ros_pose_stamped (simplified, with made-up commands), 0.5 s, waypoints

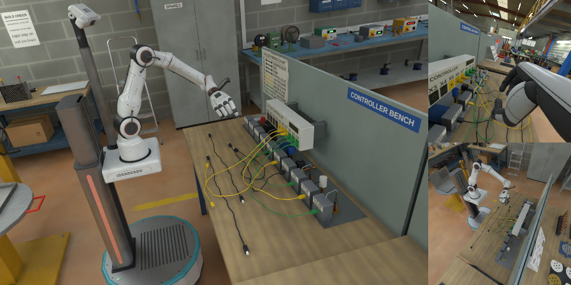R 637 -36 264, 40 -38 -84, -11 -92 37, 11, tips 24 44 154, 25 90 156, 9 62 105, -14 57 94, -30 56 84. Base. Camera 255 -1446 912, 15 87 -47, 97 -22 -11
pose: {position: {x: 0.6367, y: -0.0361, z: 0.2638}, orientation: {x: 0.958, y: -0.013, z: 0.211, w: 0.195}}
gripper: {position: 0.0111}
thumb: {thumb_x: 0.0243, thumb_y: 0.0436, thumb_z: 0.1542}
index: {index_x: 0.0246, index_y: 0.0900, index_z: 0.1562}
middle: {middle_x: 0.0091, middle_y: 0.0618, middle_z: 0.1052}
ring: {ring_x: -0.0143, ring_y: 0.0570, ring_z: 0.0935}
little: {little_x: -0.0303, little_y: 0.0559, little_z: 0.0844}
base: {forward: 0.0000, left: 0.0000, turn_left: 0.000}

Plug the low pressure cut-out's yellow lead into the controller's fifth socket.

pose: {position: {x: 0.6366, y: -0.0341, z: 0.2639}, orientation: {x: 0.958, y: -0.013, z: 0.208, w: 0.196}}
gripper: {position: 0.0122}
thumb: {thumb_x: 0.0244, thumb_y: 0.0436, thumb_z: 0.1542}
index: {index_x: 0.0244, index_y: 0.0897, index_z: 0.1561}
middle: {middle_x: 0.0083, middle_y: 0.0622, middle_z: 0.1047}
ring: {ring_x: -0.0143, ring_y: 0.0569, ring_z: 0.0934}
little: {little_x: -0.0299, little_y: 0.0559, little_z: 0.0846}
base: {forward: -0.0244, left: 0.1113, turn_left: -0.001}
